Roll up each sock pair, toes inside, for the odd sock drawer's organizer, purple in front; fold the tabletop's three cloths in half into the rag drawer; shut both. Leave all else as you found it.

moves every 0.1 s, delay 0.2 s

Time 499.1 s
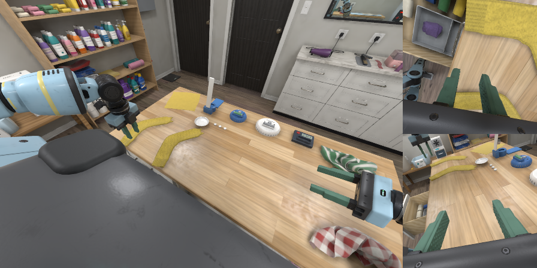C547 R581592296430534563567500574068e599612197 L429612357500600499549500587031e374543304 E532547

L515496536501518500500
L517501537500518500500
L519507539500518500500e531518528
L520512540501518500500
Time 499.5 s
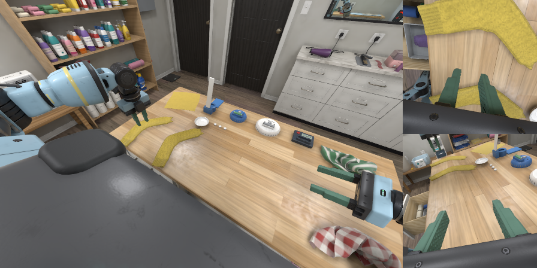C547 R581592296430534563567500574068e599612197 L436610373500600499571500571028e384552315 E532547

L521513541501518500500
L521514540501518500500
L520513539501517500500
L518512536501516501500
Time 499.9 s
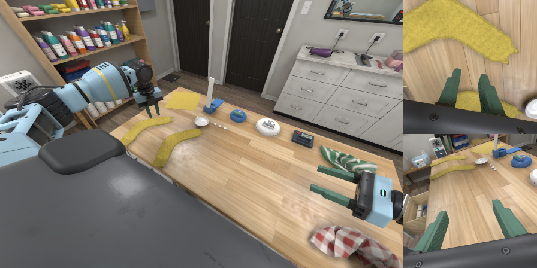C547 R581592296430534563567500574068e599612197 L445615390501600499587500549028e401559327 E532547

L514509528501512501500
L509506518501508500500
L503503509
L500501503
